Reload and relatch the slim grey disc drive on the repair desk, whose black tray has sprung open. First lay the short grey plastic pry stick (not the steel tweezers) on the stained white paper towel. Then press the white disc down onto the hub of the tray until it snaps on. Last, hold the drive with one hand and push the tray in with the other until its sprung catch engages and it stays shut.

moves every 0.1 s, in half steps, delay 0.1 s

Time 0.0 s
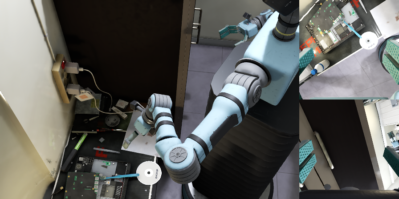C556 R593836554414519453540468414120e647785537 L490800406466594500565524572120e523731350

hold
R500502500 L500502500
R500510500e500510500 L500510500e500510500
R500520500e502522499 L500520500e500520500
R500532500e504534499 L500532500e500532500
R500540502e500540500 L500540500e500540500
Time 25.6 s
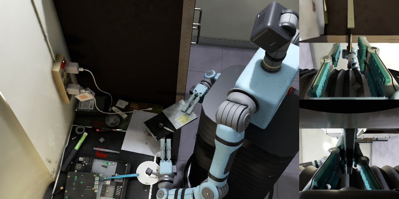C556 R543870475444501417501600500011e619839496 L518870432502500600499400500032e558828367

hold
hold
hold
L511500505501494494500
R502500500 L520498509503486486500
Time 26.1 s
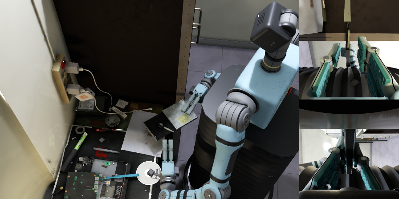C556 R543870476444501417501600500011e619839496 L519869431501500600499400500032e560826365

R502504500502500500500 L528496513503478480500
R502508500504500499500 L529494516504472476497
R500510500504500499500 L521492514502470476500
R500510500504500499500 L514492512502470476500
R500510500506500500500 L505490512502470476500
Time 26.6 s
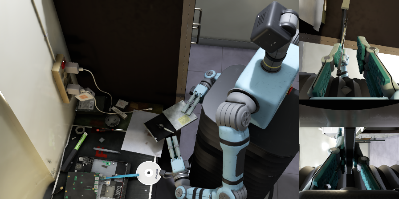C556 R543871476444503417502600503011e619839496 L525867435479499598481402495029e573825362

R501510502506500500500 L499490510502468476500
R502510500506500500500 L494490509501468473500
R502510500504500499500 L488492507500470475500
R500510500504500499500 L482494506498470475500
R500510502504500499500 L478496505498470475500
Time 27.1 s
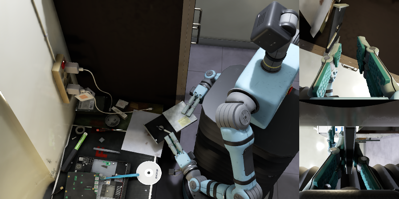C556 R543874476445508417503600508011e619839496 L523865437454506589462409487029e586822361

R500510502506500500500 L477496502498470475500
R502510500506500500500 L475496502499468473497
R502510500506500500500 L475496502499470473500
R502508500 L475498502500470475500
R500506500502500500500 L473500501499470473500
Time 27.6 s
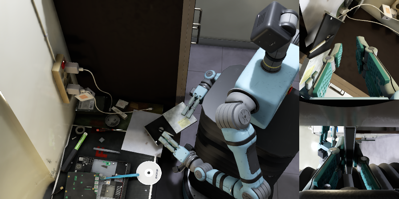C556 R543877476445513418504599513011e619839496 L517865438436521574446419476026e593821362

R500502500 L471500501499472471500
L473500501499472471500
L477502502501474471500
L480502505499474471500
L481502503499474471497
